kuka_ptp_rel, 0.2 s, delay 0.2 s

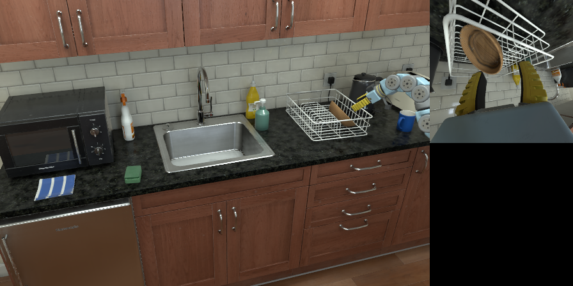R joints -23 4 -7 34 -5 -34 -26, 638 267 189, 61 40 -69, -63 77 -12, 66. Torso joints 413. Base. Camera -821 1369 922, 85 -22 -48, -26 -97 -2

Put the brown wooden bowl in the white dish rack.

PTP_REL {A1 0.00, A2 -0.02, A3 0.01, A4 0.07, A5 0.01, A6 -0.08, A7 -0.02}
GRIP(65.4)
